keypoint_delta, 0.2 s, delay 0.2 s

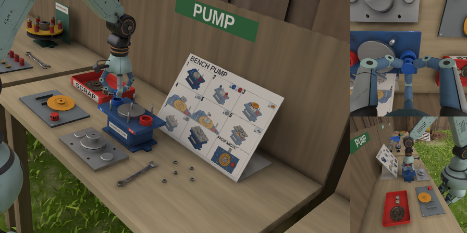R -130 623 1273, 1 100 0, -23 0 97, 24, tips 0 -21 132, 17 9 132, -18 10 132. Base. Camera 758, 6 48 88, 99 -12 0

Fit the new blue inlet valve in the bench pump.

R498502501498500514505500485t500504498i495497497m506496497
